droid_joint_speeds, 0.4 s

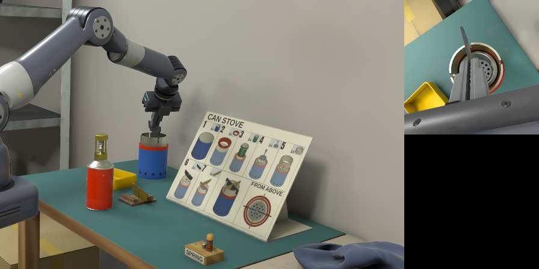R joints 10 63 43 36 62 101, 751 -2 175, 33 46 -82, 82 -57 0, 2. Torso joints 540. Camera -856 -1119 558, 84 49 -21, 52 -85 6

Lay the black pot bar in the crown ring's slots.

[0.00, 0.04, 0.02, 0.02, -0.05, -0.04, 1.00, 0.000]
